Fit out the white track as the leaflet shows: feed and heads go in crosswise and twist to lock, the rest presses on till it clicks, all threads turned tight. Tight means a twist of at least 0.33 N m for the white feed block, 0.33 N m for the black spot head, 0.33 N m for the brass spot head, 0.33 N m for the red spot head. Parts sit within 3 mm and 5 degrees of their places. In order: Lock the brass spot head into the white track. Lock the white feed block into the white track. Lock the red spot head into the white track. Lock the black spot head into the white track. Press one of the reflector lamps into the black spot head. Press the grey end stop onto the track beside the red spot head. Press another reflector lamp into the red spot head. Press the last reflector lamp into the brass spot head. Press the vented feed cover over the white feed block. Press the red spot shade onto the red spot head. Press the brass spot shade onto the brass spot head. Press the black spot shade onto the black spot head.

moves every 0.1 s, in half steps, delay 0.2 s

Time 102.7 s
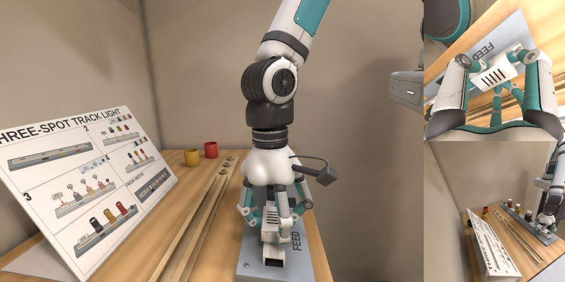C514 R517564348501600500403500525033t500472645i544487645m506522642r493522642l456487645e575420370

hold
R503496500t500519490i470509489m490479486r511479486l530509489
R501498501t500499500i499500500m500499500r500499500l501500500
Ri500500501m500501500r500501500l500500501
hold
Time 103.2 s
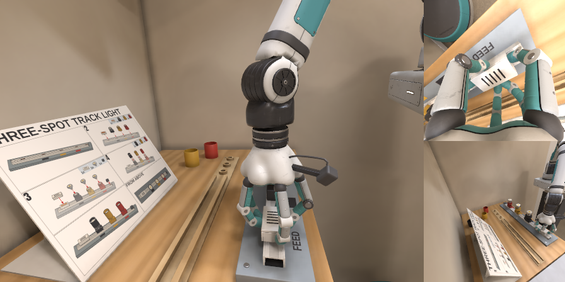C514 R517563348500600500403500525034t500472645i545487645m506523642r493522643l455487645e575419371

Rt500500499i499501500m500500499r500500499l501500500
R503496500i500500499l500500499
R504476501t500496499i503499499m503503500r497503500l497499499
R502450504t500486501i508497500m512511503r487511502l492497500
R501424514t500482502i512495501m520517504r480517503l488495501
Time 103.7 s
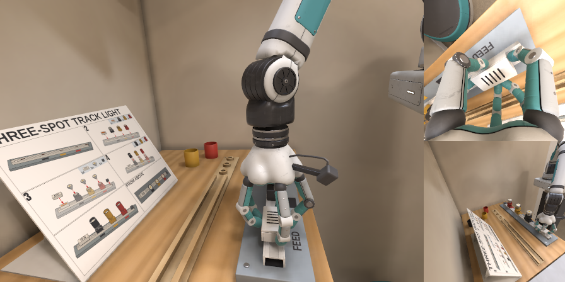C514 R517563348500600501403500526039t500469645i547486646m507525643r492525643l452486646e575419370

R499412528500502503500t500483502i512495501m520515503r481515503l488495501
R493416550499506504500t500487501i511495501m516512502r486512502l489495501
R490426571497506506500t500492500i507497500m509507500r492507501l494497500
R486440584498506509500i503499500
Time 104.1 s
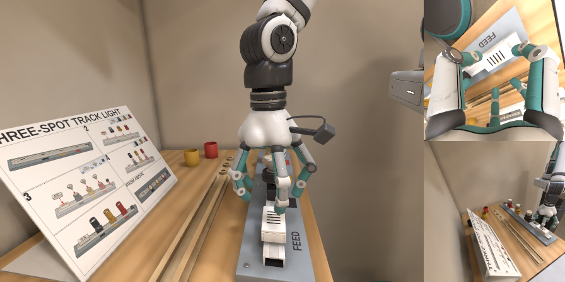C514 R517546352498600500404498527081t500450647i559481647m526540646r473540646l441482647e583410375

R485454591499508510500t500498500i499500500l501500500
R486466597500508508500i498501500m501501500
R485474601500506508500i497501500l503501500
R484482601501506511500i497501500l503501500
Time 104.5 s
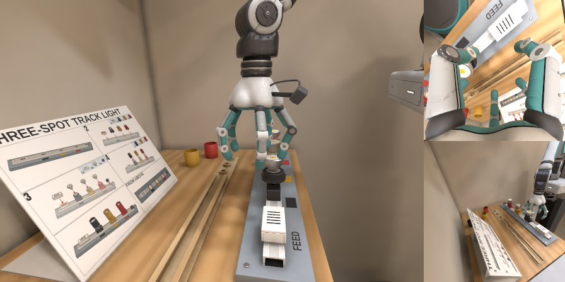C514 R512533374491600499406492533095t500444647i562480647m532545646r468545647l437480647e592401387

R484488601502508510500i497501500l503501500
R484492601503508508500i497501500l503501500
R483496603503508508500i497501500l503501500
R483500603505508510500i497501500l503501500
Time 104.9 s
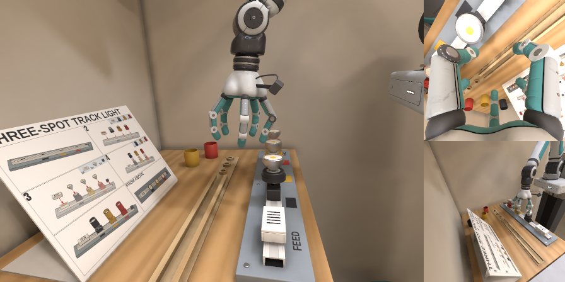C514 R509531394485599500408486537095t500444647i560481647m533545646r468545647l440480647e593400394

R483502603505506510500i497501500l503501500
R483504603505506510500i497501500l503501500
R484506601505508510500i497501500l503501500
R484510601506508508500i497501500l503501500
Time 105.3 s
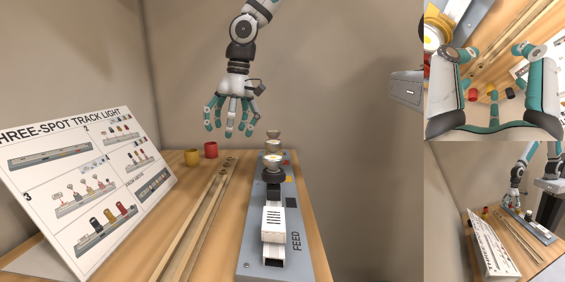C514 R503531420477597503412478542095t500444647i556482647m533545646r468545647l443482647e592401404

R484512601508508509500
R484514601508508509500
R484514601507506507500
R484518601507506507500
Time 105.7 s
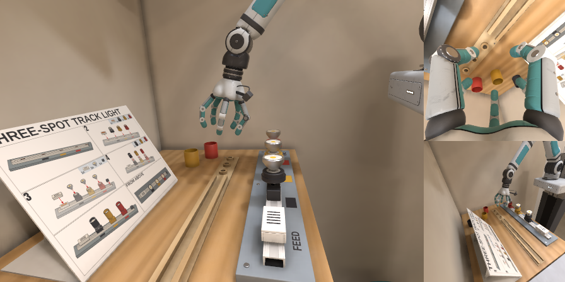C514 R500534440472596508415471545095t500444647i554483647m533545647r468545647l446482647e589404410

R483520600506508508500
R484522599507508507500
R484524599507508507500
R486526597507506507500
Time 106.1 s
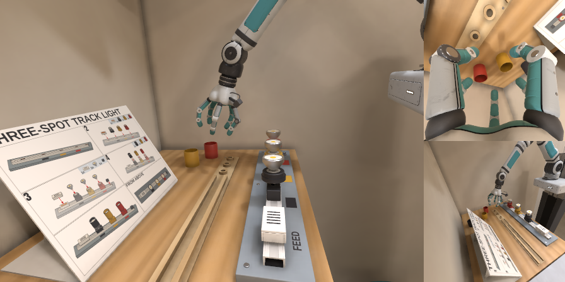C514 R495539465468593515420465548095t500444647i553483647m533545647r468545647l446483647e583412422

R487528596507506507500
R487530587506506505500
R489532573506504503500
R494532548
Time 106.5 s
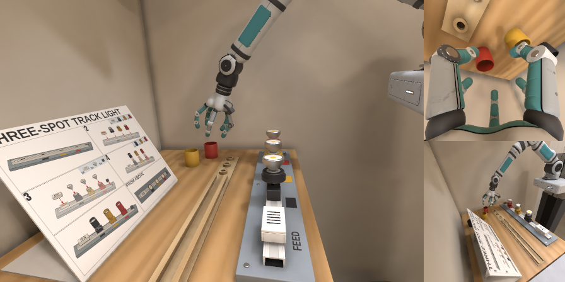C514 R491545484465591521423460550095t500444647i553483647m533545647r468545647l446483647e580419430

R499528526
R499514510
R500502503
hold
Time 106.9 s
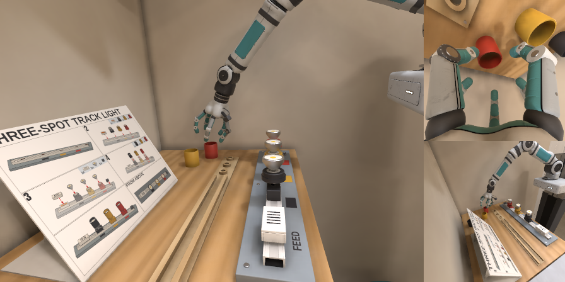C514 R490552494465591523424458550095t500444647i553483647m533545647r468545647l446483647e577428436

hold
hold
R504518498501500501500t500502500i498501500m499498500r501498500l502501500
R503538497t500505500i495502500m497496500r503496500l505502500
R501548499
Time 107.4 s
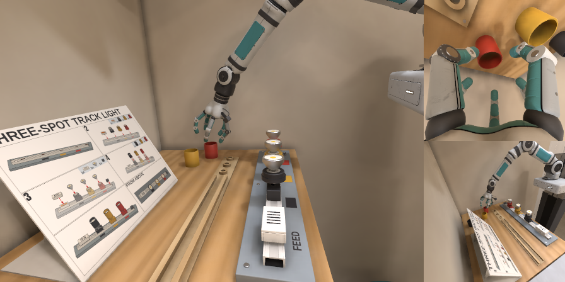C514 R490552494465591523424458550095t500444647i553483647m533545647r468545647l446483647e576428437

R500548500t500505500i495501500m497496500r502496500l505501500
R503546500t500504499i495501499m497496499r503495499l505501499
R503538500t500512497i483505496m490486496r510485496l517505496
R503520500t500502500i498501500m499498500r502498500l502501500
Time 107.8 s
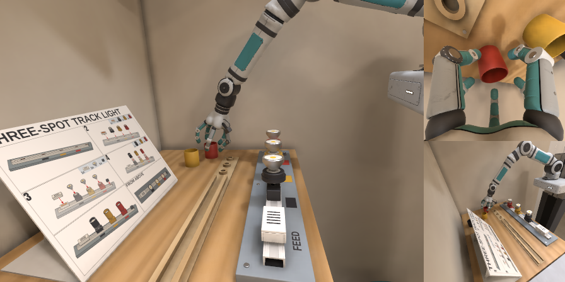C514 R490563493465591523424458550085t500450647i548484647m530541647r470541647l451484647e573434438

Rt500498501i503499501m502502501r498503501l498499501
R503498500
hold
Rt500502500i498501500m499499500r502498500l502501500
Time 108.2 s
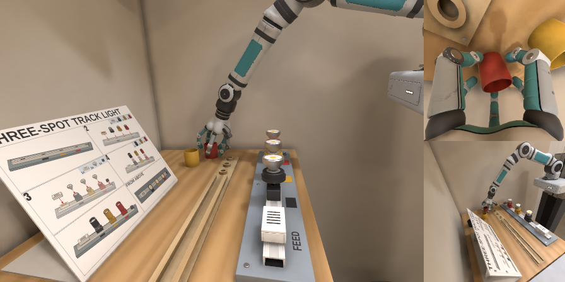C514 R490567493464590523424457550077t500453646i544485646m527537646r473537646l456485646e572438439

Rt500506500i494502500m496495500r504494500l506502500
Rt500509500i490503500m494492500r506491500l509503500
Rt500511500i489504500m493491500r507491500l511504500
Rt500511500i489504500m493491500r507490500l511504500
Rt500511500i489504500m493491500r507491500l511504500
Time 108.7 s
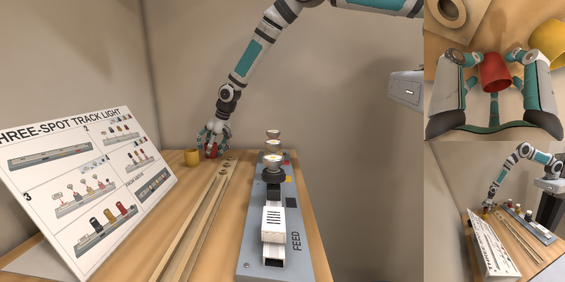C514 R490567493464590523424457550070t500457647i541486647m526535646r475534647l459486647e572438439

Rt500508497i491503496m494491496r507490495l509503496
Rt500523488i471509483m481473482r520472481l528509483
Rt500536477i456514465m471460464r529459462l543514466
Rt500539475i453515462m470459462r530459460l546515463
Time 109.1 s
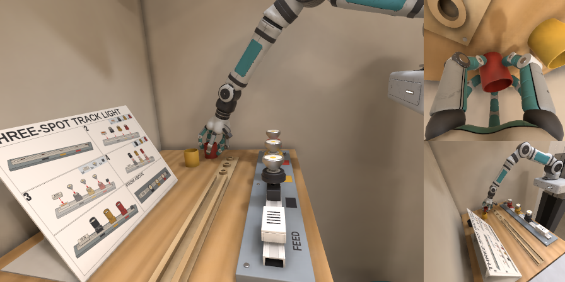C514 R490567493464591523424457550058t500463648i533490648m522531648r478530648l467490647e572438439

R503494500m471460464r530460462l545515464
R504474498i454514464m472461466r530461464l544516465
R507450495
R520426486501496499500i453513464
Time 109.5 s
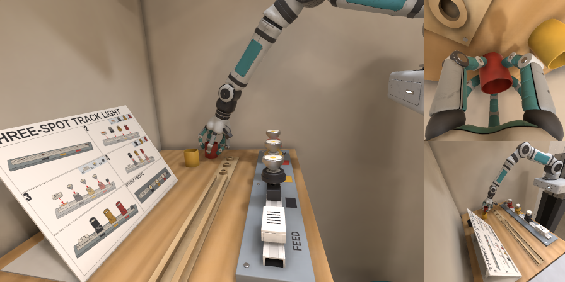C514 R490567493465591523424458550053t500465645i532491645m520528645r479526645l469489645e573436439

R537414474503490494500
R550414462503486494500
R560424454504482493500
R568436448502480491500
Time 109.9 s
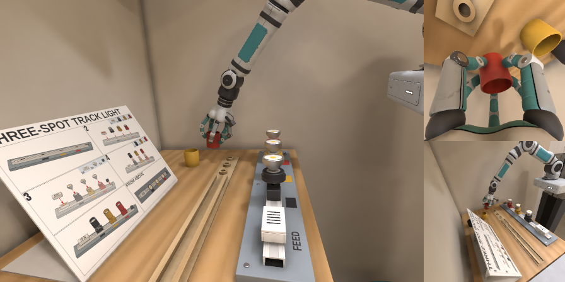C514 R495551489465591523421459545053t500465645i532491645m520528645r479527645l469489645e581421433

R572444444502480491500
R576450442502480491500
R579456439502480491500i453512464r531462464
R582462439497478495500m473460466
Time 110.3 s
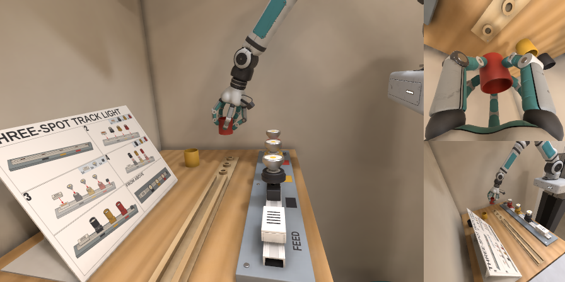C514 R508538479467592521414462534053t500465645i532491645m520528645r479527645l469489645e590409427

R583468437491476498500
R584476439489476501500
R584482439489476501500
R578492443492478500500
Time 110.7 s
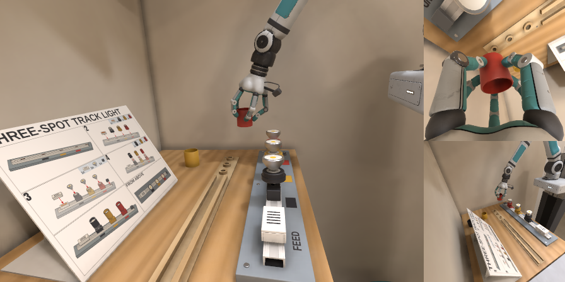C514 R526530465468594514408465520053t500465645i532490645m521528645r480527645l469490645e605397418

R567502449494482500500
R548514465
R527522481499496499500
R512516492
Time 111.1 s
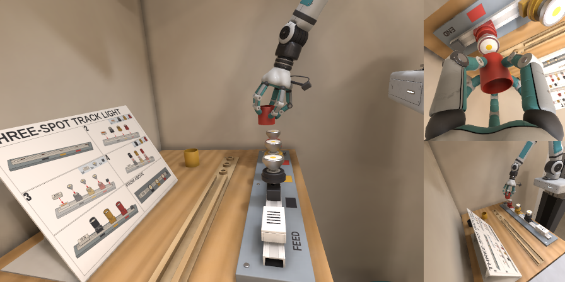C514 R542528452465594503407465507053t500465645i532490645m521528645r480527645l469490645e617392411

hold
hold
hold
R503504503i453512463m472460465
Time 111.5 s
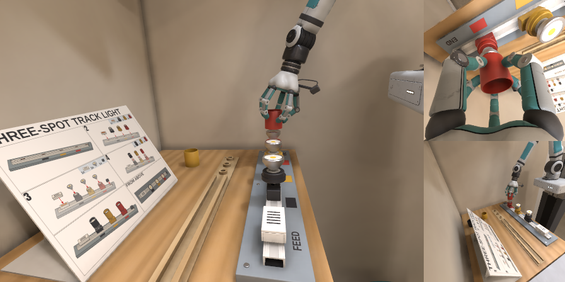C514 R546532449466594502406466505053t500465645i532490645m521528645r480527645l469490645e617392411

R502512504
R500514503
R500512503
R501512501
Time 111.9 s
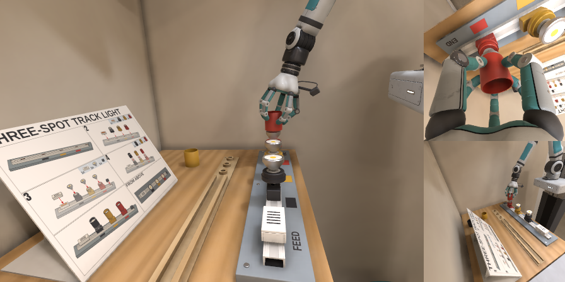C514 R546534450466594502406466505053t500465645i532490645m521528645r480527645l469490645e616392413

R503512500
R503506500
hold
hold
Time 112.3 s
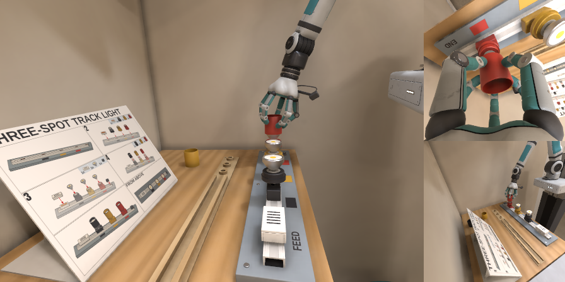C514 R545537450466594502406466505053t500465645i532490645m521528645r480527645l469490645e613393414

R503514500
R503530500
R501532501
R501526501
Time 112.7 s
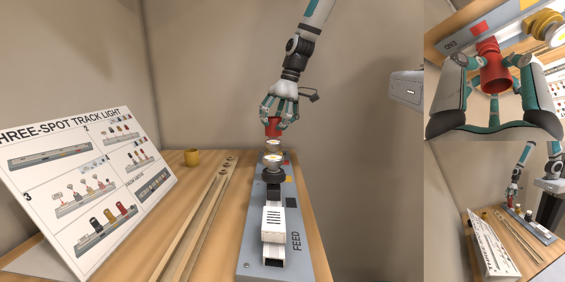C514 R546539450466594502406466505053t500465645i532490645m521528645r480527645l469490645e612394415

R503514500
hold
R503498500
hold
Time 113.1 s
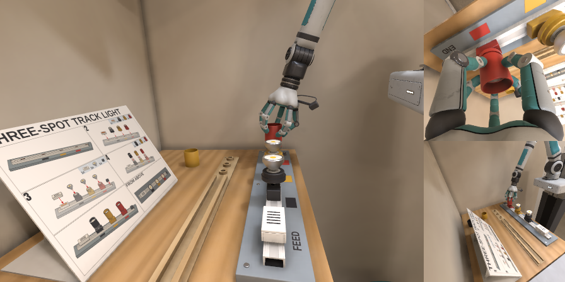C514 R545544450466594502406466505053t500465645i532490645m521528645r480527645l469490645e607397419

hold
R503504500
R503510500
R503514500i452511463m471461466l544514466
R503518500499500499500
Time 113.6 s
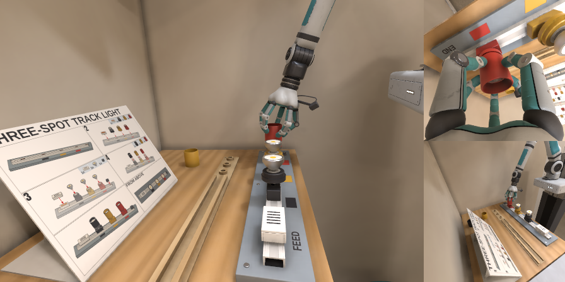C514 R545544450466594502406466505053t500465645i532490645m521528645r480527645l469490645e607397419

R501524499
R500528500t500536478i454514464m471460464r528459463l544513465
R500528500
Rt500533480i454512466l544511467
